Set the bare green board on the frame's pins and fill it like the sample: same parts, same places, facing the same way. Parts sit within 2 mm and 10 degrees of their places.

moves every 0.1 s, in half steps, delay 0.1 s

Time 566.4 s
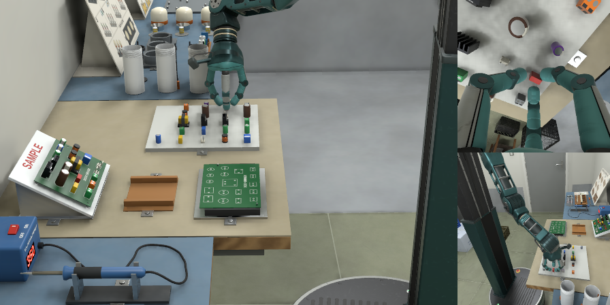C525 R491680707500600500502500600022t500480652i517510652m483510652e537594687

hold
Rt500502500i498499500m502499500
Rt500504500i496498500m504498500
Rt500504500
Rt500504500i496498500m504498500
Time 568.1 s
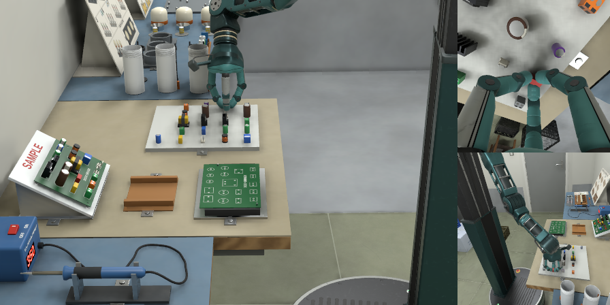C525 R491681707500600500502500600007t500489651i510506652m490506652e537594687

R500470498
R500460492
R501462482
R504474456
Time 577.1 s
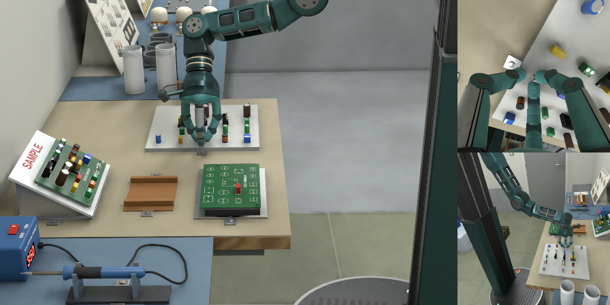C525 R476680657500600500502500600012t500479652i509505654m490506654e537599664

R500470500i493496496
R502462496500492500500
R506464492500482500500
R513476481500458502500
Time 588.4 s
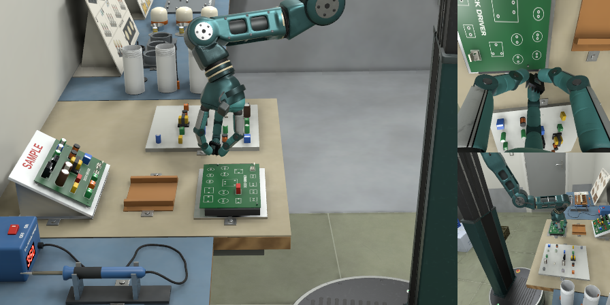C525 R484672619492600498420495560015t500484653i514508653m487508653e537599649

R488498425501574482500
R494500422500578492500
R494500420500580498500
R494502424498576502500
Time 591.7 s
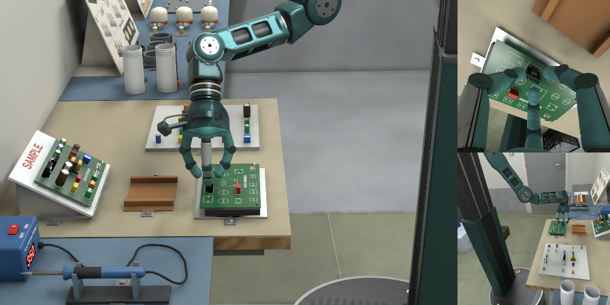C525 R480671595500600500501500600029t500478653i520512653m481511653e538598642

R475492591
R468500612
R465502624
R465502626502502500500
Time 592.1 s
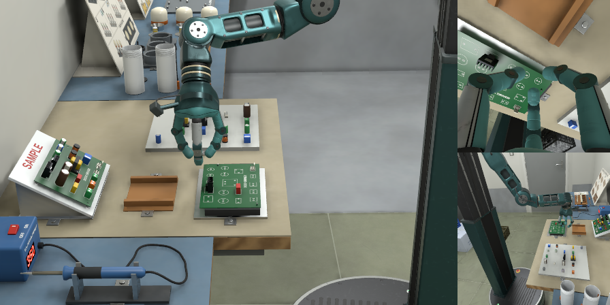C525 R474670618500600499501501600028t500478653i520512653m481511652e537599651

R465502626
R467502626
R466502622
R470506606
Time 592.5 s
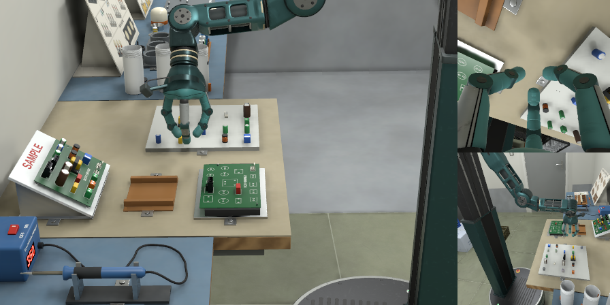C525 R467670645500600500502500600028t500478653i520512653m481511652e531597660

R476510583
R485518551500502500500
R493522522
R498516506
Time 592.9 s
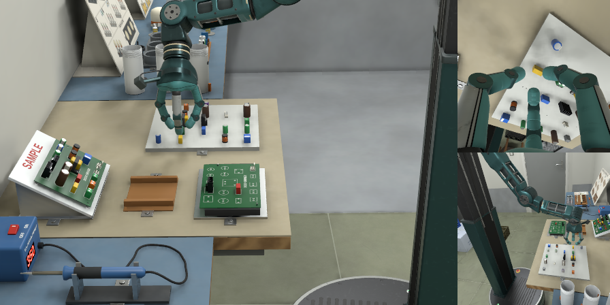C525 R463674657500600499503501600028t500478653i520512653m481511652e525593666

hold
hold
hold
R500512500t500502499i497498499m501499500
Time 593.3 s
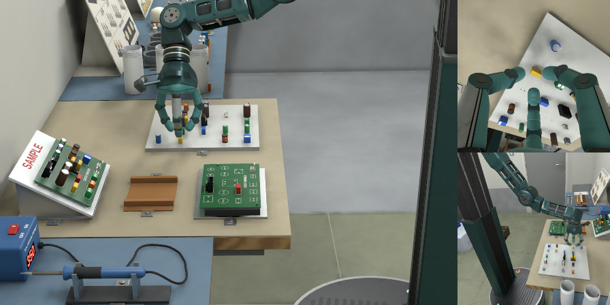C525 R463675657500600500503500600028t500478653i520512653m481511652e524592666

R500524500t500506498i493496497m506497498
R498526500t500502499i498499499m501500500
R500524500t500505499i495497498m505497498
Rt500498501i502501501m499501501
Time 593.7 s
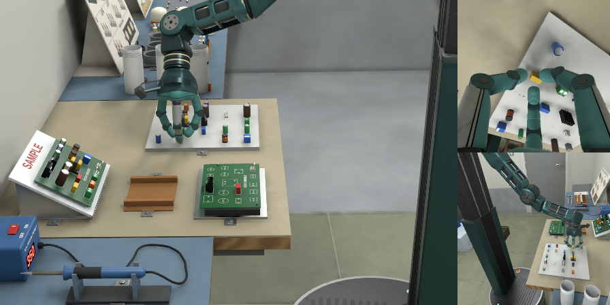C525 R463680657500600500503500600020t500482651i516509651m484509651e520590666

Rt500498501
R500500500
hold
hold
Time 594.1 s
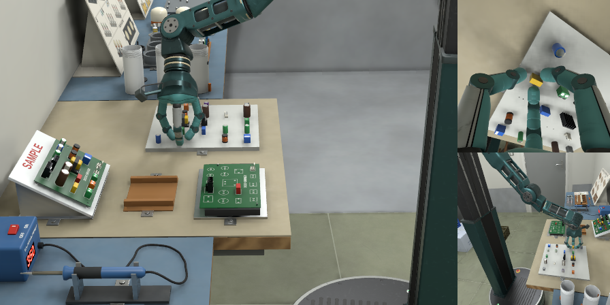C525 R463680657500600500503500600023t500480652i517510652m483510652e520589666

Rt500503500i499499500m502499500
Rt500505500i497498500m504498500
Rt500505500
Rt500505500i497498500m504498500
Rt500505500i497498500m504498500
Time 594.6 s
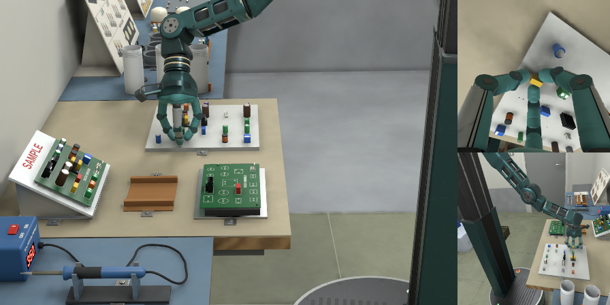C525 R463680657500600500503500600014t500486652i514508652m486508652e520589666

Rt500505500i497498500m504498500
Rt500505500i496498500m504498500
Rt500500499i496498500m501500500
Rt500504498i496498498m505497497
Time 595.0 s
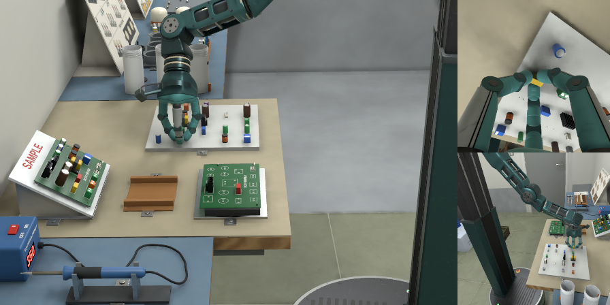C525 R463680657500600500503500600008t500489653i512507653m489507653e520589666

Rt500508496i491495495m510494494
Rt500510495i489494493m512493493
R500502500
R500504502t500508496
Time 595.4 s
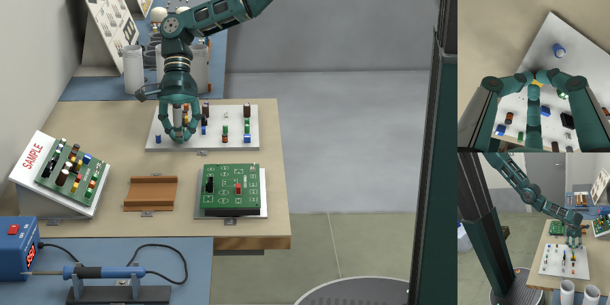C525 R463681657500600500503500600006t500491652i511506652m490506652e520589666

hold
Rt500509495i489494493m512493492
Ri488493493m513492492
hold
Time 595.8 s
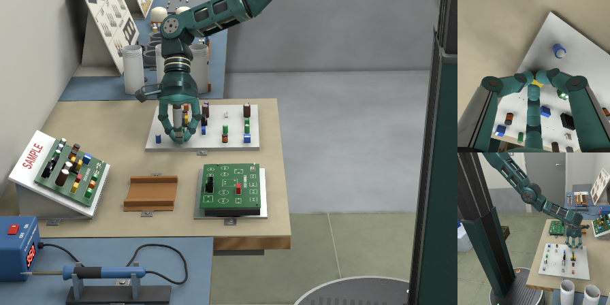C525 R463681657500600500503500600005t500491652i511506651m490506652e519589667

R500500502m512493493
R500484502
R500466500
R502452498
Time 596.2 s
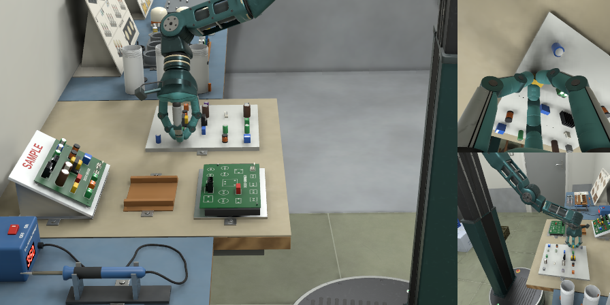C525 R463677657500600500503500600005t500491652i511506652m490506652e523591666

R506450492
R512462469
R523478443
R535490414
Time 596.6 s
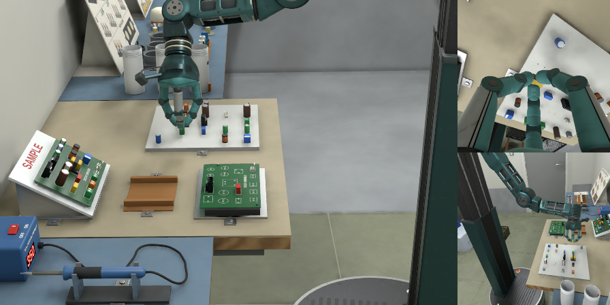C525 R466669651500600500503500600005t500491652i511506652m490506652e530596663

R544496393
R550500381
R552500379500500500500
R552500379
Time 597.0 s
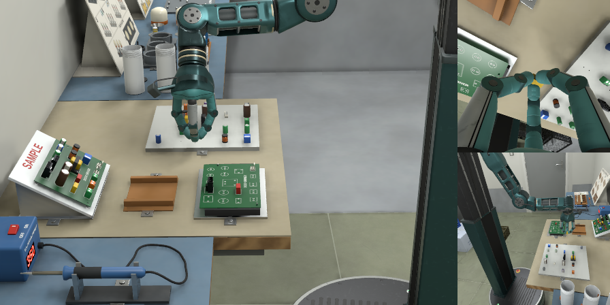C525 R476669627500600500503500600005t500491652i511506652m490506652e541601654

R552500379
R552502379
R550502379
R548500383
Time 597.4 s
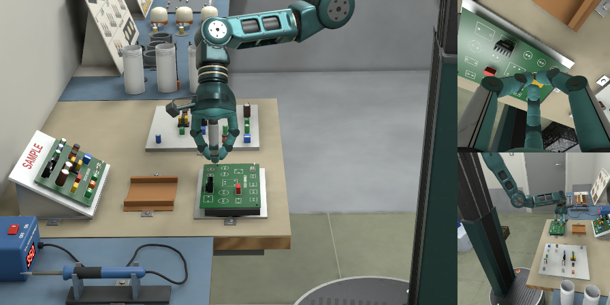C525 R487669601500600501503499600005t500491652i511506652m490506652e546602647

R546502391
R537510414
R525516441
R512526469
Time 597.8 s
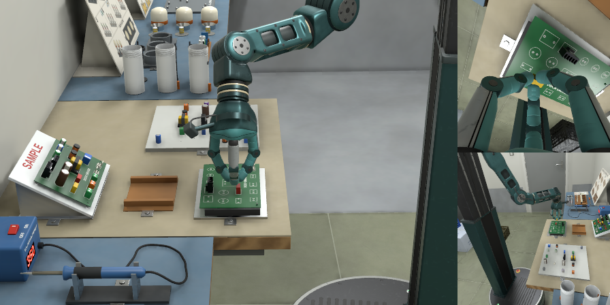C525 R495671582500600501503499600005t500491652i511506652m490506652e546601639

R503530490
R500520500
hold
hold
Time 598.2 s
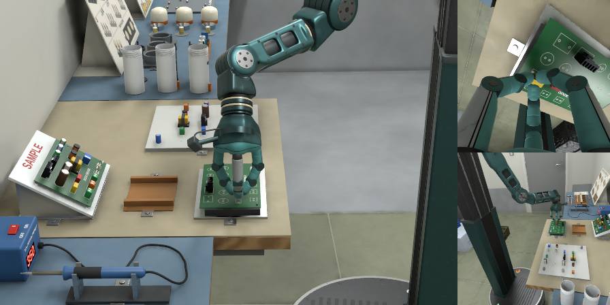C525 R496675580500600500503500600005t500491652i511506652m490506652e546600638

hold
R502504502498500502500
R502508502496500504500
R502508502
R500506500
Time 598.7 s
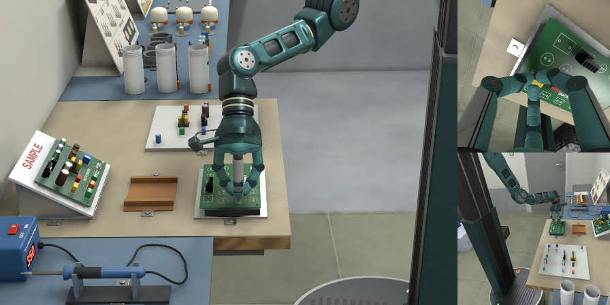C525 R496676580498600498503502600005t500491652i511506652m490506652e547601639

R500506500
R500506500
R500504500
hold
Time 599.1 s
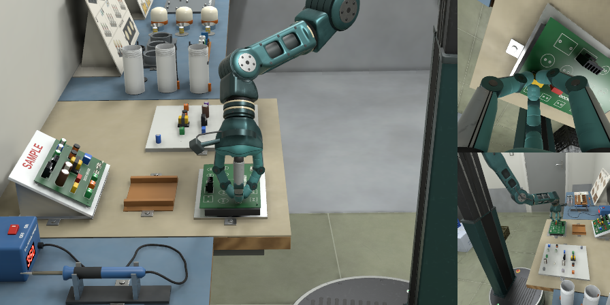C525 R496677580498600498503502600005t500491652i511506652m490506652e546601639

hold
R500502500t500506497i490495494m510494494
Rt500502499i497498498m503498498
Rt500499500i501500500m499500500
Rt500499500
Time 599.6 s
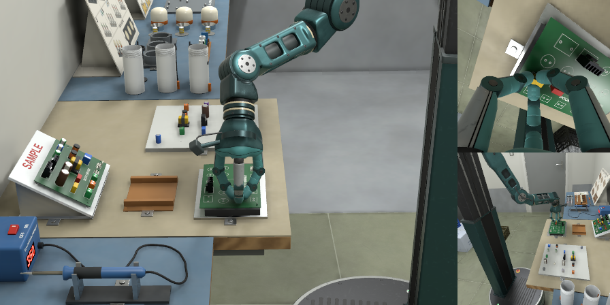C525 R496678580498600498503502600007t500490652i511507652m489506652e546601639

Rt500498500i501501500m499501500
Rt500498500i502501500m498501500
R500502500t500497500i503502500m497502500
R500500500t500497500
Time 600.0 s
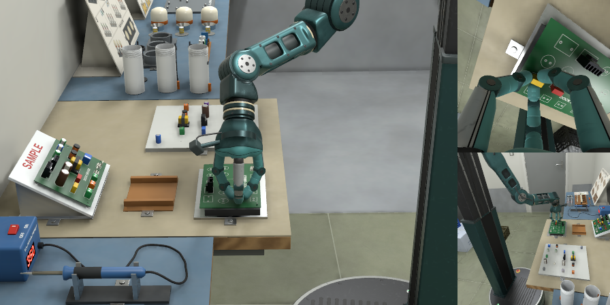C525 R496678580498600498503502600011t500488652i513508652m487507652e546601639

R498486502502500498500t500496500i501501500
R498474508504500496500
R499472526t500497500
R499480552
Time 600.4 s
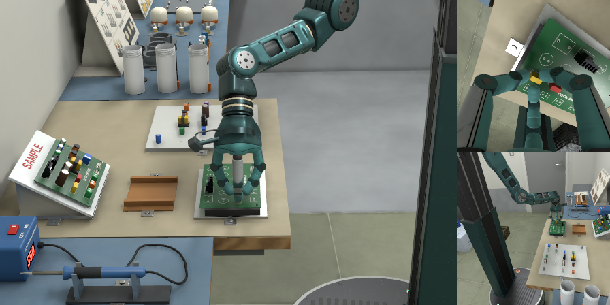C525 R496674582500600500503500600017t500483652i515509652m485508652e547601640

R496488582m499500500
R494496604
R494502618
R493502623
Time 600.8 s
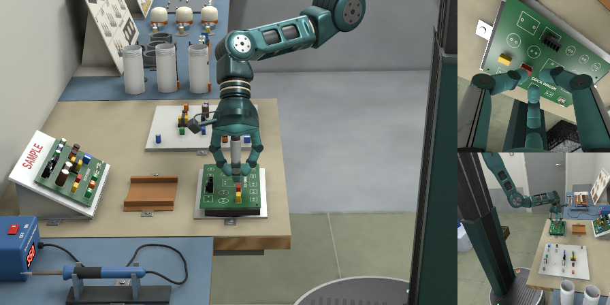C525 R495672600500600499503501600018t500482652i515509652m485509652e554604650

R493502625
R493502623
R493502625
R493502625
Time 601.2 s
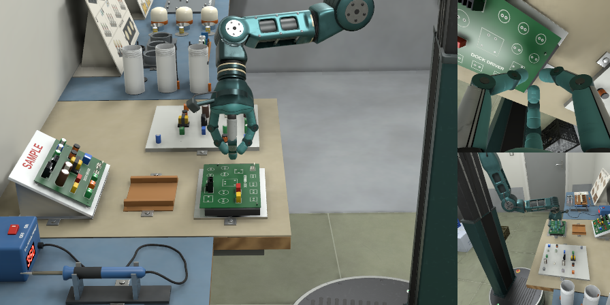C525 R493672627500600499503501600019t500482652i515509652m485509652e559606657

R493502625
R493502625
R491502627
R491500625
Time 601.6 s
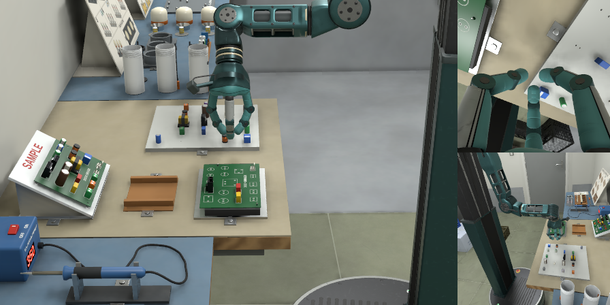C525 R492673654500600499503501600019t500482652i515509652m485509652e556605662

R491502625
R491502623
R492502617
R493502600
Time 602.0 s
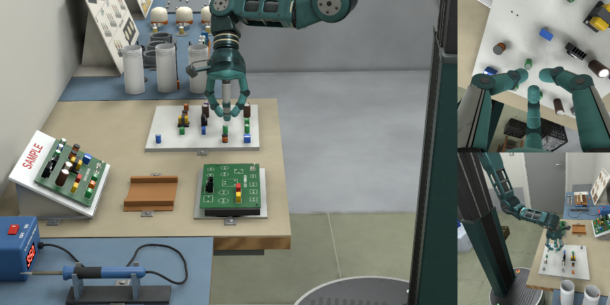C525 R491673680500600499503501600019t500482652i515509652m485509652e548603671

R496508572
R496512544
R499508520
hold
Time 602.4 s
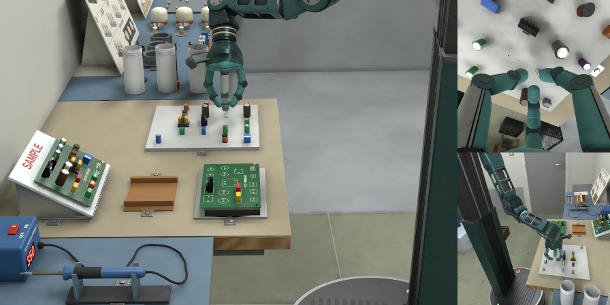C525 R490675694500600499503501600019t500482652i515509652m485509652e543600677

hold
hold
R500512498t500497500i503502500m497501500
R500524500
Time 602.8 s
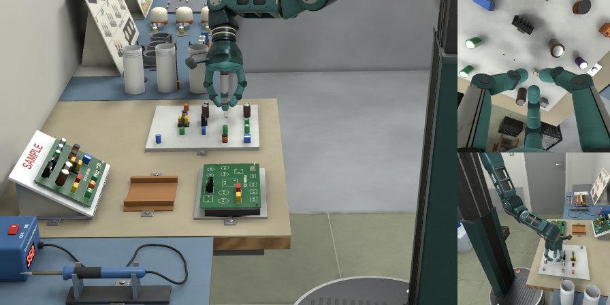C525 R490675694500600500503500600019t500482652i515509652m485509652e543600677

R498526500
R498522500
R500514500
hold
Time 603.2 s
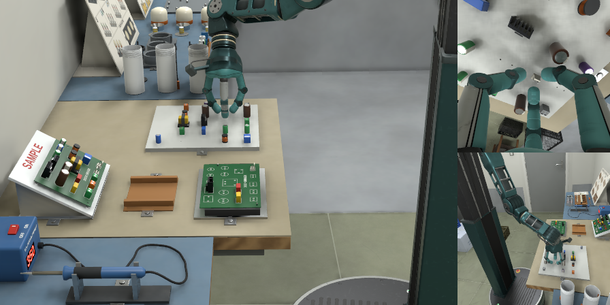C525 R490680694500600500503500600025t500479652i518510652m482510652e542599678

hold
hold
Ri497498500m503498500
hold
hold
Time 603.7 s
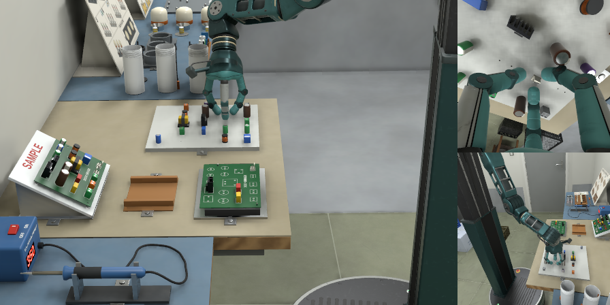C525 R490681694500600500503500600023t500479652i517510652m483510652e542599678

Ri497498500m503498500
Ri497498500m503498500
Ri497498500m503498500
Ri497498500m503498500
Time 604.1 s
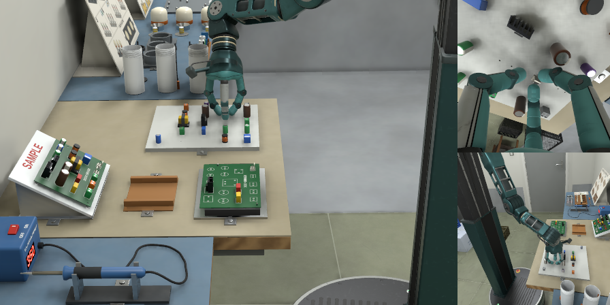C525 R490681694500600500503500600017t500479652i513508652m487507652e542599678

Ri497498500m503498500
Ri497498500m503498500
Ri497498500m503498500
Ri497498500m503498500
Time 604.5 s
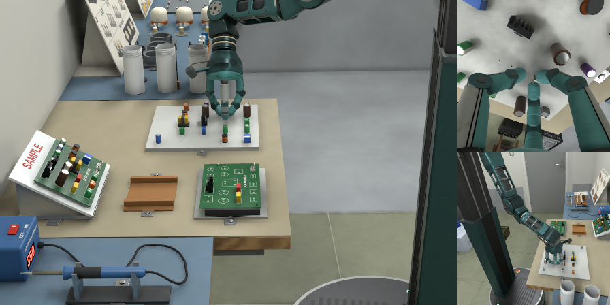C525 R490680694500600500503500600013t500479652i510506653m490506653e542599678

hold
R500498498i497498500m503498500
R500484498m504498499
R500470498i496498499m505497498
R500462494i494497498m507496497
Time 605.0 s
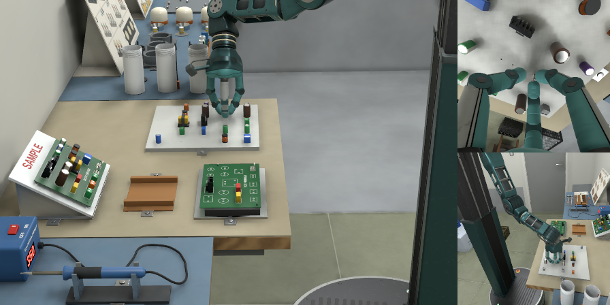C525 R490677694500600500503500600012t500479652i510506654m491505654e543600677

R501464484
R508474458
R512486429500502500500
R515494401
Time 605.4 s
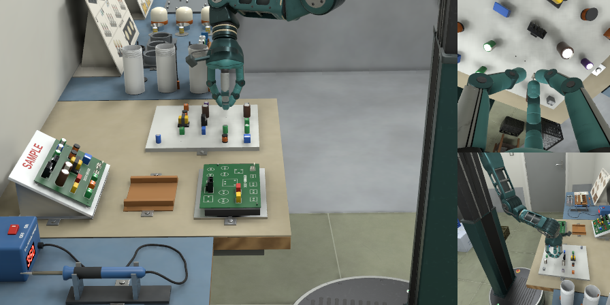C525 R491672685500600500503500600010t500479652i509505654m492504654e549603671

R518498385500502500500
R520500379500504500500i500500499m499501500
R519500377
R518500379498504502500
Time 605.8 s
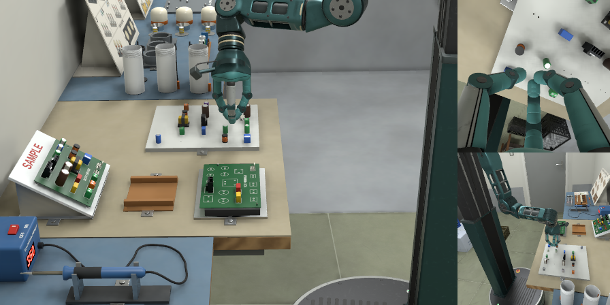C525 R495671659500600501505499600009t500479652i508505653m493504653e559606661

R518502379
R520502379498504500500
R519500377
R517500377498504500500
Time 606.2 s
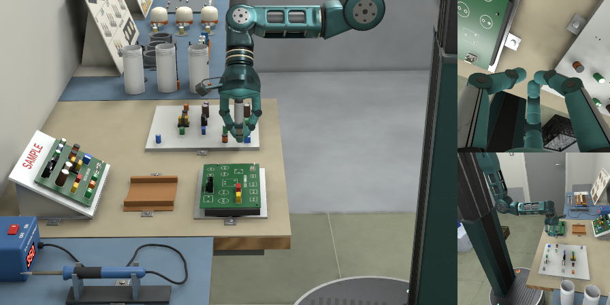C525 R499671633500600501508499600009t500479652i508505653m493504653e566606658

R518500381
R514504393
R511508411498502500500
R507516442
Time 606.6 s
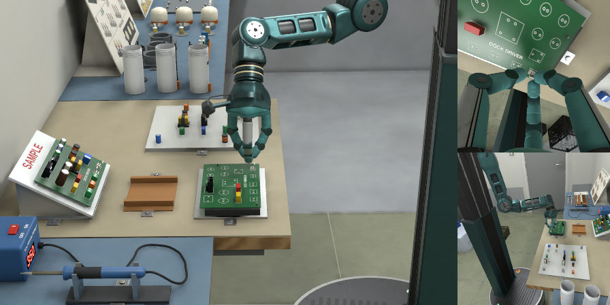C525 R503672611500600501509499600009t500479652i508505653m493504653e564606655

R502518468498502502500
R501514488
hold
hold
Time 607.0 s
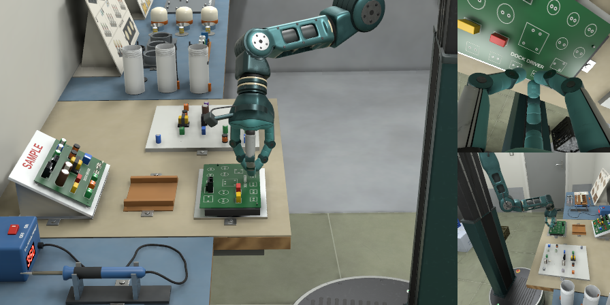C525 R503675606500600500510500599009t500479652i508505653m493504653e563606654

hold
R499488510t500503500i507504499m492505499
R499478524t500499500i511506499m488507499
R499480552500498500500t500498501i510506500
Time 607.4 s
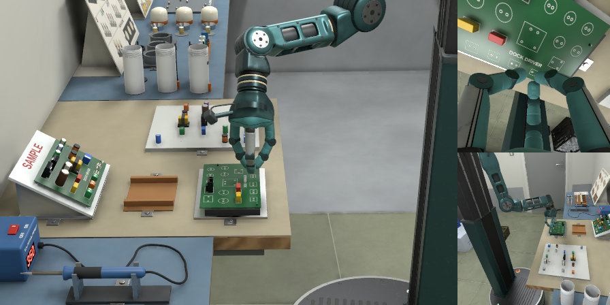C525 R503672609499600500510500599016t500481652i513507652m487507652e564606655

R500488582
R500496608500498498500
R500500622502496500500
R499500626502496500500
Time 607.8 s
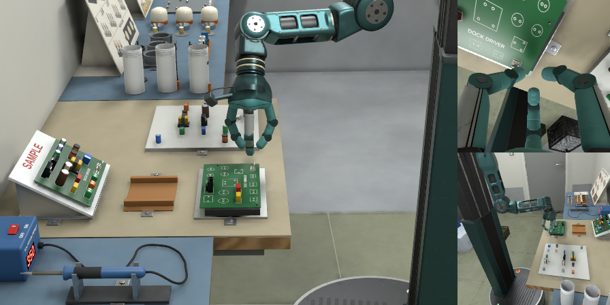C525 R503671630500600499508501600027t500478653i519511653m481511652e570607658

R499500628
R499500628502496500500
R499502628
R499502630502496498500
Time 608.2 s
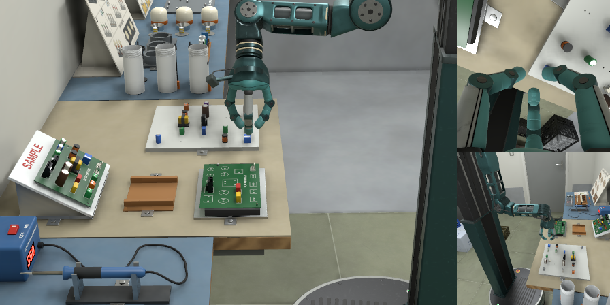C525 R503671657499600499506501600028t500478653i519511653m481511652e568607659

R499500630
R499500626504496500500
R500500616
R499500592502498500500
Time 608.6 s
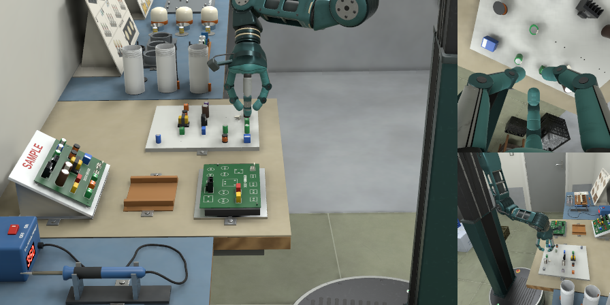C525 R503671683499600500504500600028t500478653i519511653m481511652e560606666

R500502568502498500500
R498504546502498498500
R500506530
R499504514
